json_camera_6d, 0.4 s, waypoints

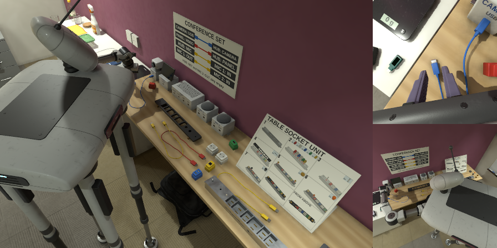R -361 -317 1729, 3 46 88, 100 6 -6, 28. Base. Camera 1007, 0 -73 -68
{"arm": {"position": [-0.361, -0.317, 1.729], "rotation": [0.080, -0.883, 0.461, 0.996, 0.058, -0.063], "gripper": 0.028}, "base": [0.000, 0.000, 0.000]}

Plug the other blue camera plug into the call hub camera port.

{"arm": {"position": [-0.362, -0.282, 1.762], "rotation": [0.051, -0.885, 0.463, 0.999, 0.036, -0.041], "gripper": 0.028}, "base": [0.000, 0.000, 0.000]}
